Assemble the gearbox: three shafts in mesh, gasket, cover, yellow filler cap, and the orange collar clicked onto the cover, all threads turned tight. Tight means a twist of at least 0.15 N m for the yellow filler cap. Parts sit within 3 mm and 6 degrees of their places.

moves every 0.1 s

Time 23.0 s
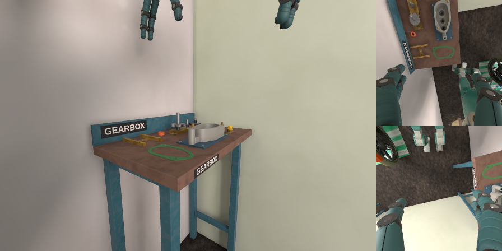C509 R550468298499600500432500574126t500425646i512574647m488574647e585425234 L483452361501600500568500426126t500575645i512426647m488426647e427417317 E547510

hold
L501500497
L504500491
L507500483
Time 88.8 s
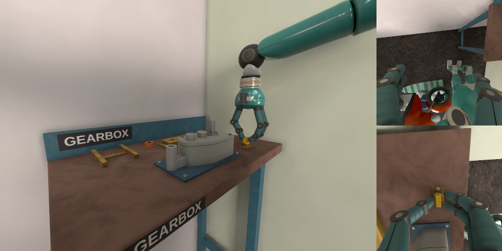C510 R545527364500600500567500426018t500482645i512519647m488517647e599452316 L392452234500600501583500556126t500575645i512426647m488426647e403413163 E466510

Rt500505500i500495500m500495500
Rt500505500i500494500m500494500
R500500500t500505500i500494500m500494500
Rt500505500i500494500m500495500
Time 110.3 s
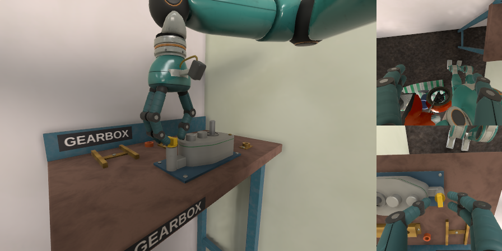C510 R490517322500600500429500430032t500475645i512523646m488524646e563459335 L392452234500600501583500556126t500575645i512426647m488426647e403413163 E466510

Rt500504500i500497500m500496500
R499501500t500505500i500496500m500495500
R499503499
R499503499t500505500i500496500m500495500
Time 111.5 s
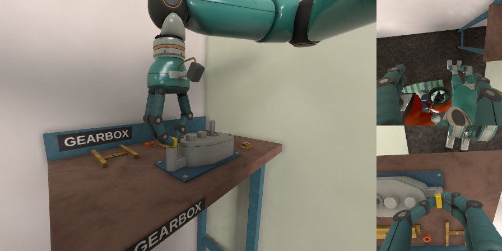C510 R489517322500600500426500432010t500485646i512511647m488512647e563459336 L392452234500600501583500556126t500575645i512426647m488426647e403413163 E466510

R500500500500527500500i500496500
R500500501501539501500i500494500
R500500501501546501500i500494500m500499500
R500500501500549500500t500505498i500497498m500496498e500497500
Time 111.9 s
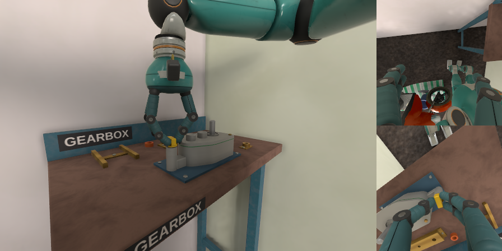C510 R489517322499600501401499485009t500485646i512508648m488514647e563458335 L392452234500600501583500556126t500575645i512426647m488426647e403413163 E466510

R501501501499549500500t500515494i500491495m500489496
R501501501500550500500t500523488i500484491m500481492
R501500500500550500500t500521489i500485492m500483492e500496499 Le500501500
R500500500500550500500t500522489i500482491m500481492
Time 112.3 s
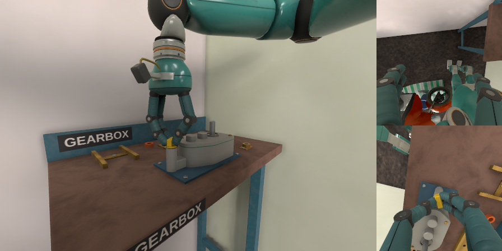C510 R489518322500600500417500556005t500488645i512508646m488513646e563457335 L392453234500600501583500556126t500575645i512426647m488426647e403414163 E466510

R500499500500550501500t500522488m500481491
R501499500500550501500
R501500500500549500500e499496499
R501500500500549500500
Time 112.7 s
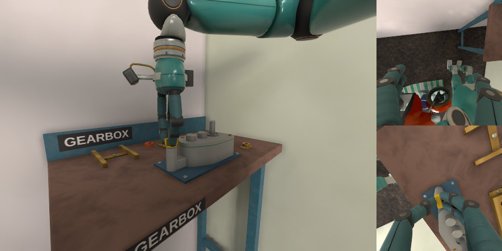C510 R489518322500600501476499597005t500488645i512508646m488512646e563456335 L392452234500600501583500556126t500575645i512426647m488426647e403413163 E466510

R501499500500550500500
R501499500500550501500
R501500500500550500500e499495499
R501500500500550500500
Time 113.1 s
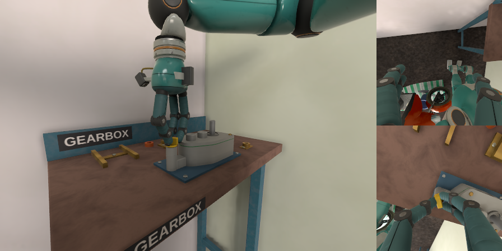C510 R489518323500600501548499588005t500488645i512508646m488512646e563454335 L392452234500600501583500556126t500575645i512426647m488426647e403413163 E466510

R500499500500548500500
R501499500500543501500
R500500499500535501500
R500500499500520500500
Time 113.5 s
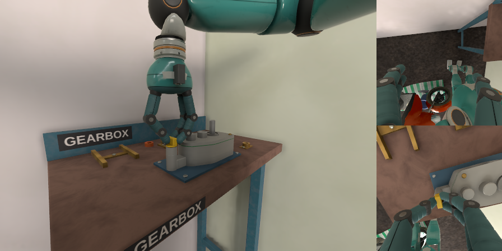C510 R490518323500600501588500548005t500488645i512508646m488512646e563454335 L392452234500600501583500556126t500575645i512426647m488426647e403413163 E466510

hold
hold
R500497499t500517492i500486493m500486494
R500495499499500501500t500506498i500495498m500495499
Rt500499500i500501500m500501500
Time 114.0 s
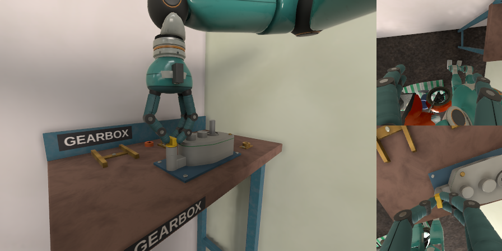C510 R490517322500600500589499546005t500488645i512508646m488512646e563454335 L392452234500600501583500556126t500575645i512426647m488426647e403413163 E466510

R499496498500499500500t500498500i500502500m500502500
R499497498500495500500t500497499i500503499m500503499
R500498499500490500500t500496499i500503499m500503499
R500500500500485500500t500490500i500514499m500510499
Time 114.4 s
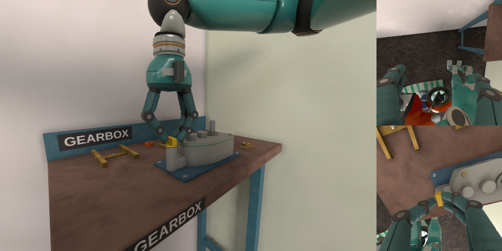C510 R489516322500600500585500552013t500484645i512513647m488516646e563454335 L392452234500600501583500556126t500575645i512426647m488426647e403413163 E466510

R500500500500480500500i500515499m500509500e501499500
R500500500500474500500t500494501i500510500m500506501
R500500500500469500500
R500501500500461500500i500499501
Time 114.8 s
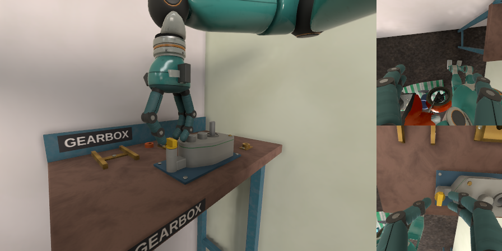C510 R489517322500600500560500580032t500476645i512525646m488524647e563455335 L392453234500600501583500556126t500575645i512426647m488426647e403414163 E466510

R500500501500454500500t500499500e501501500
R501500500500451499500
R501500500501450500500
R501500500500451500500
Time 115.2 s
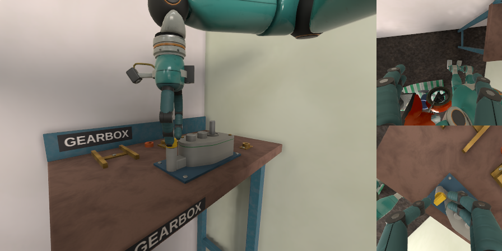C510 R490517322500600500494500600032t500475645i512524647m488524647e563455335 L392452234500600501583500556126t500575645i512426647m488426647e403413163 E466510

R501500500500451500500e501502500
R500500500500450500500
R500500500500450500500
R500500500500450499500e499500500
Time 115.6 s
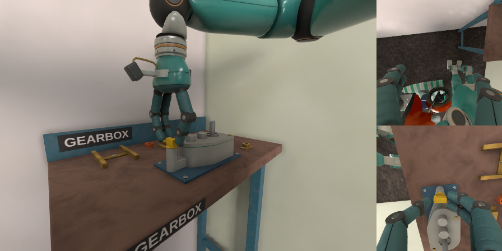C510 R490517322499600500429500570032t500475645i512524647m488524647e564457335 L392452234500600501583500556126t500575645i512426647m488426647e403414163 E466510

R500500501500450499500
R500500501500450500500
R500500500500450500500
R500500500500451500500
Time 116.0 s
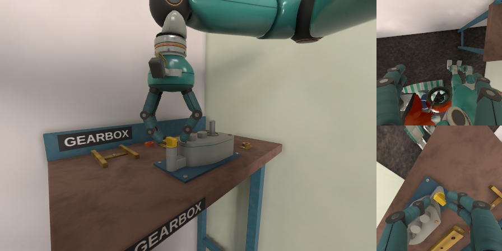C510 R490516322500600500400500503032t500475645i512524647m488524647e564457335 L392452234500600501583500556126t500575645i512426647m488426647e403413163 E466510

R500500500500452500500
R500500501500457500500e500500501
R500500500500466500500
R500500500500480500500
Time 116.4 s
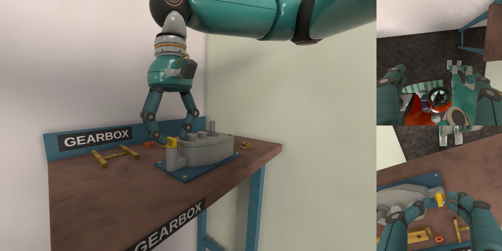C510 R490517322500600500417499444032t500475645i512524647m488524647e564458335 L392452234500600501583500556126t500575645i512426647m488426647e403413163 E466510

R500500500
hold
hold
R499502500t500505500i500494500m500495500
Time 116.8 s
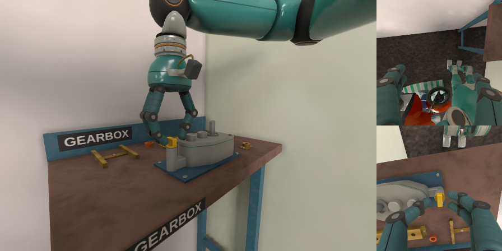C510 R490517322500600500421499439032t500475645i512524647m488524647e564458335 L392452234500600501583500556126t500575645i512426647m488426647e403413163 E466510

R498504499
Ri500494500m500495500
Rt500505500i500494500m500495500
Rt500505500i500494500m500495500
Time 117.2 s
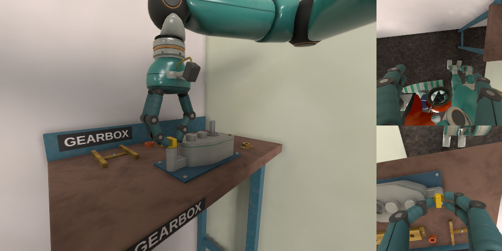C510 R489518322500600500421499439019t500481645i512516647m488518647e563459336 L392452234500600501583500556126t500575645i512426647m488426647e403413163 E466510

Ri500494500m500495500
Rt500505500i500494500m500495500
Rt500505500i500494500m500495500
Rt500505500i500494500m500494500
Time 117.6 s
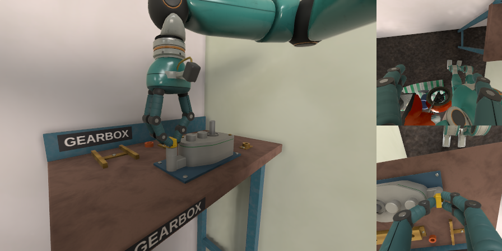C510 R489518322500600500421499439009t500486646i512511648m488512647e563459336 L392452234500600501583500556126t500575645i512426647m488426647e403413163 E466510

R500500500501502500500t500499500i500499499m500494500
R500501500501513500500m500497500
R500501500500527500500t500513495i500489495m500491496
R501501501500540500500t500525488i500481492m500483491e501497500
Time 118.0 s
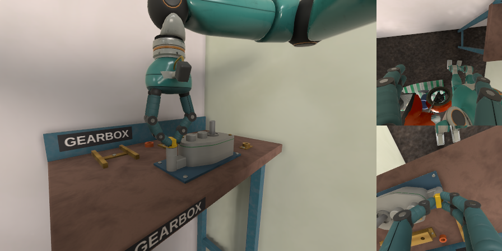C510 R489518322500600500407500463006t500487645i512509646m488510647e563459336 L392452234500600501583500556126t500575645i512426647m488426647e403413163 E466510

R501500501500549501500t500532481i500475487m500476487
R500500500500554501500t500530482i500475487m500476487
R500500500500555500500e500497500
R500500500500555500500
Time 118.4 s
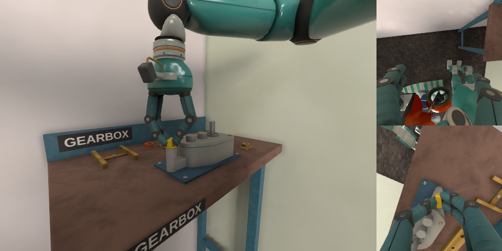C510 R489518322500600501409499540004t500488645i512509646m488510647e563458335 L392452234500600501583500556126t500575645i512426647m488426647e403414163 E466510

R500500500500554501500
R501500500500554501500e501496499 Le500501500
R501500500500555500500
R501500500500555500500
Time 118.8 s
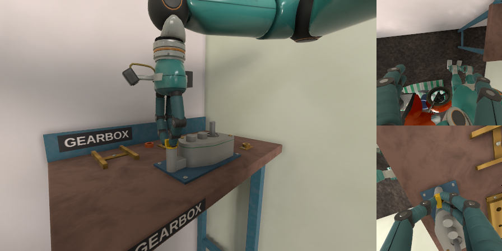C510 R489518322500600501466499594004t500488645i512509646m488510647e563457335 L392453234500600501583500556126t500575645i512426647m488426647e403414163 E466510

R501500500500555501500e500497499
R501500499500555501500
R501500499500554500500
R500500499500554500500e499497500
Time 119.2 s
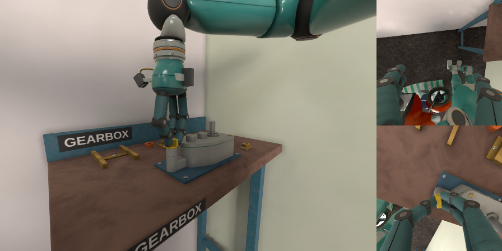C510 R489518323500600501544499590004t500488645i512509646m488510647e563456335 L392453234500600501583500556126t500575645i512426647m488426647e403413163 E466510

R500500499500553501500
R500500499500546501500
R500500499500536500500
R500500499499520500500e499496499
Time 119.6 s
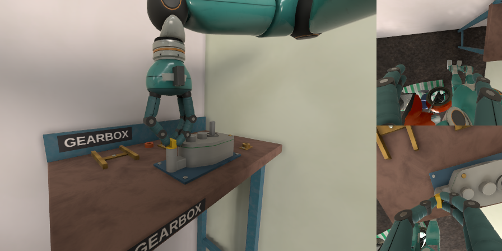C510 R490518322501600501586499551004t500488645i512509646m488510647e562455335 L392453234500600501583500556126t500575645i512426647m488426647e403413163 E466510

hold
R500500499500501500500
hold
hold
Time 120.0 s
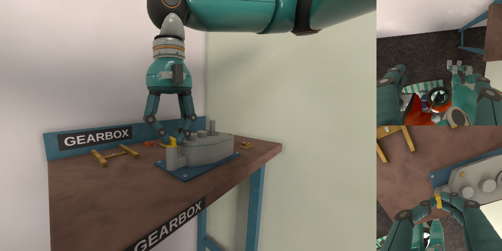C510 R490518323501600501589499546004t500488645i512508646m488510647e562453335 L392452234500600501583500556126t500575645i512426647m488426647e403413163 E466510

R500498498499500501500t500522489i500481491m500481491
R499496498t500508497i500493498m500493498
Rt500499500i500501500m500501500
R499497498500499501500t500498500i500502500m500502500
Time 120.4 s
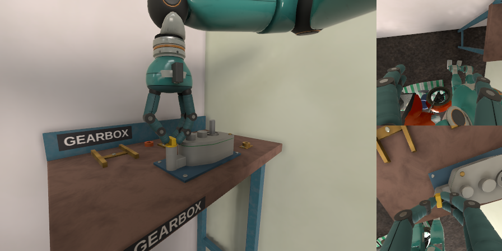C510 R489517322500600500589500545008t500486646i512510647m488513648e563453335 L392452234500600501583500556126t500575645i512426647m488426647e403413163 E466510

R499497498500495501500t500497499i500503499m500503499
R500498498500489500500t500496499i500503499m500503499
R500499499500484500500t500489500i500513499m500511499
R500500500500480500500t500491501i500514499
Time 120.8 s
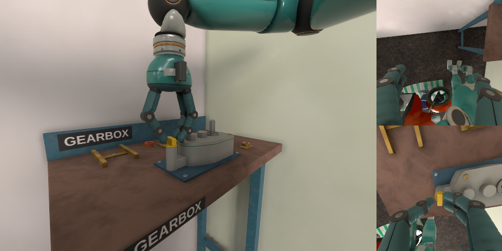C510 R489516322500600500579500561022t500479645i512518647m488519647e563453335 L392452234500600501583500556126t500575645i512426647m488426647e403413163 E466510

R500500501500475500500i500510500m500507500
R500500500500469500500i500503500
R500500500500459500500t500499500
R500500500500451499500
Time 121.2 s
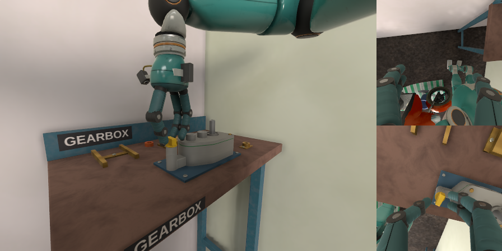C510 R489516322499600500538500593031t500476646i512524646m488524647e563455335 L392452234500600501583500556126t500575645i512426647m488426647e403413163 E466510

R500500500500448499500e498499500
R500500500500448500500
R501500500500447500500
R501501500500447500500
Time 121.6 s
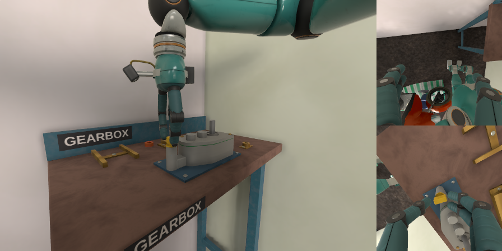C510 R490516322500600500461500592031t500475646i512524646m488524647e563455335 L392452234500600501583500556126t500575645i512426647m488426647e403413163 E466510

R500500500500446500500
R500500500500447500500
R500500500500447500500e500501500
R500500501500447500500
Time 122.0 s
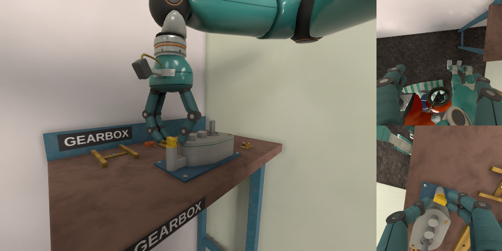C510 R490517322499600500412500547031t500475646i512524646m488524647e563457335 L392452234500600501583500556126t500575645i512426647m488426647e403413163 E466510

R500500501500446500500
R500501500500447499500
R500500500501447499500e499501501
R500500501501447500500
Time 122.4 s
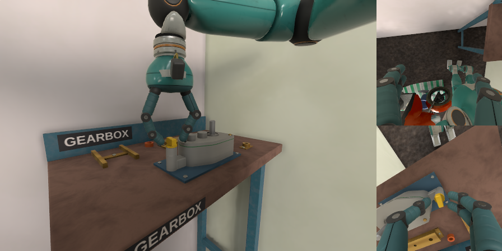C510 R490517322500600500408500460031t500475646i512524646m488524647e563458335 L392452234500600501583500556126t500575645i512426647m488426647e403413163 E466510

R500499501500447500500
R500500500500447500500
R500500500500447500500e499501500
R500500500500447499500
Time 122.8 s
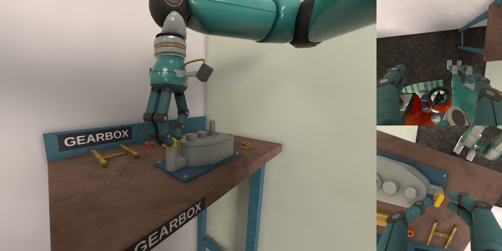C510 R490517322500600500464500407031t500475646i512524646m488524647e563459336 L392452234500600501583500556126t500575645i512426647m488426647e403413163 E466510

R499499500500447500500
R499500500500447500500
R500500500500447500500e498501500
R500501500500447500500
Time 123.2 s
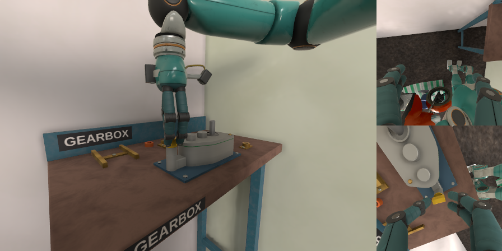C510 R489517322500600500540500409031t500475646i512524646m488524647e563461336 L392452234500600501583500556126t500575645i512426647m488426647e403413163 E466510

R500500500501447500500
R500500500501447500500
R499500499500447500500e498499500
R500500499500448499500
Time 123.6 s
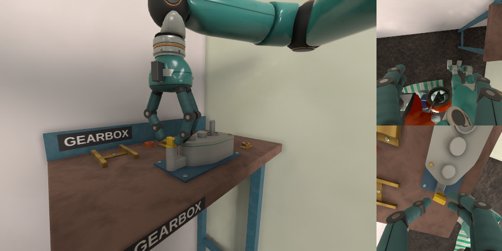C510 R489517322500600500593500464031t500475646i512524646m488524647e563461336 L392452234500600501583500556126t500575645i512426647m488426647e403413163 E466510

R500500500500455500500
R500500500500465500500
R500500500500480500500
R500500500500493500500
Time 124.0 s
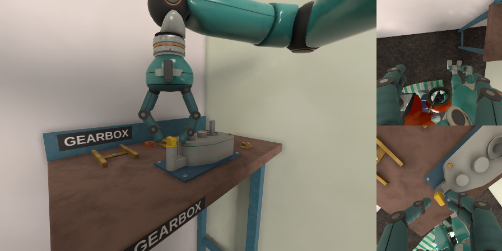C510 R489516322500600500600500506031t500475646i512524646m488524647e563462336 L392452234500600501583500556126t500575645i512426647m488426647e403413163 E466510

hold
R500500500500500500500
Rt500505500i500496500m500496500
R501502500i500495500m500495500
R501504501t500505500m500495500
Rt500505500i500495500m500495500
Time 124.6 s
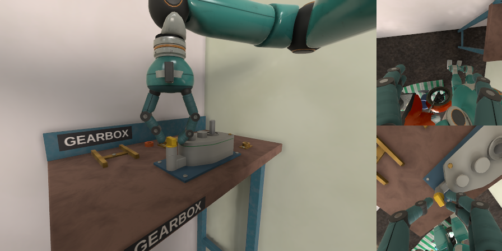C510 R490517322500600500600500506023t500480646i512520646m488520647e563462336 L392452234500600501583500556126t500575645i512426647m488426647e403413163 E466510

Rt500505500i500495500m500495500
Rt500505500i500495500m500495500
Rt500505500i500495500m500498500
Rt500501500i500495500m500500499
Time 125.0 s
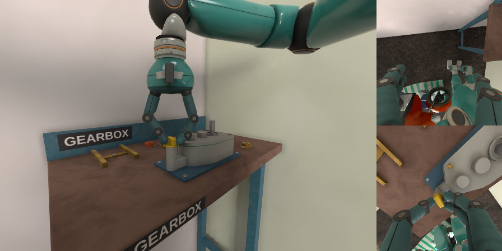C510 R490518322500600500600500506014t500484646i512515647m488517647e563463336 L392452234500600501583500556126t500575645i512426647m488426647e403413163 E466510

Ri500495500
Ri500495500
R500500500500502500500i500495500
R500500500500514500500i500495500
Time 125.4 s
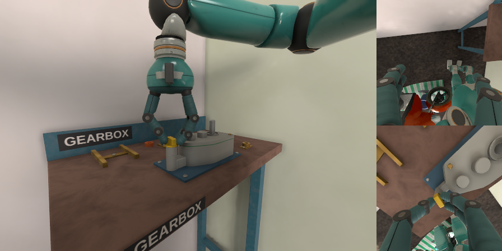C510 R490518322500600500600500505012t500484646i512509647m488518646e563463336 L392452234500600501583500556126t500575645i512426647m488426647e403413163 E466510

R500500500500526500500i500495500
R500500500500533500500t500507497i500497498m500496499
R500500500500536500500t500516493i500492495m500489496e501497500
R501501500500538500500t500525487i500485491m500483493
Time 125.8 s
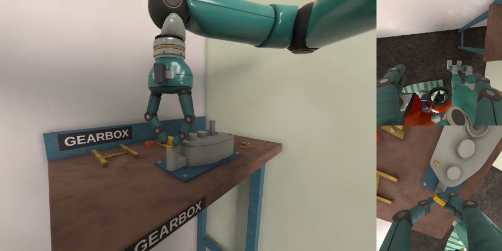C510 R489517322500600500595500468010t500484646i512507646m488516646e563462336 L392452234500600501583500556126t500575645i512426647m488426647e403414163 E466510

R502500501500538500500t500530483i500480489m500480491
R502500501500538500500t500530482i500479488m500480491
R501500500500492500500
Ri500480489
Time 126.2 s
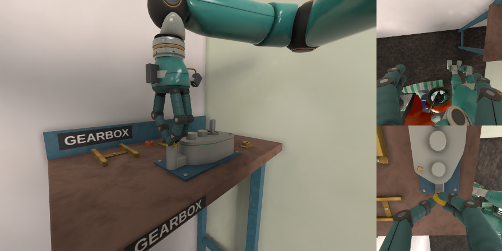C510 R489517322500600500577500436006t500487645i512506645m488513645e563462336 L392451235500600501583499556126t500575645i512426647m488426647e403413163 E466510

Rt500529483i500479488
hold
hold
R502497501t500520490i500485493m500487495
R502495501t500506498i500495498m500496499
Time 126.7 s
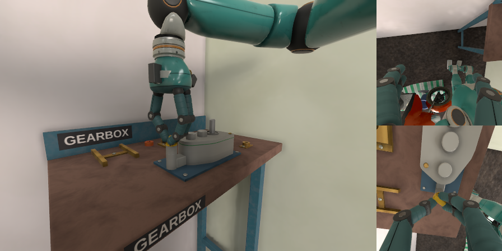C510 R489517322499600500582500443005t500487644i512506645m488512645e563462336 L392451235500600501583500556126t500575645i512426647m488426647e403413163 E466510

R502495502t500499500i500501500m500501500
R502495502501499499500t500498500i500502500m500502500
R501496501501495499500t500498499i500503499m500503499
R501497501500488500500t500498499i500505500m500504500
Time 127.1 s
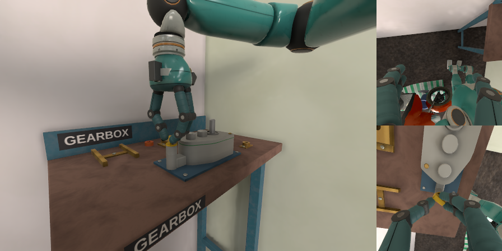C510 R489516322500600500584500446012t500483646i512508646m488515646e562462336 L392451234500600501583500556126t500575645i512426647m488426647e403413163 E466510

R501499501500480500500t500491499i500514500m500511500
R500500501500475500500t500490500i500514501m500513501e501499500
R499500500500473500500t500493501m500510501
R500500500500473500500t500499501m500501501
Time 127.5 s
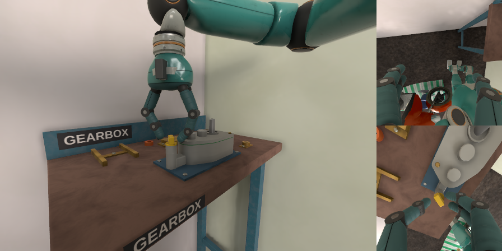C510 R489516322500600500597500477033t500474645i512522646m488527646e563462336 L392451235500600501583500556126t500575645i512426647m488426647e403413163 E466510

R500500499500476500500
R500500500500480500500t500501500m500496500
R500500500500489500500m500498500
hold
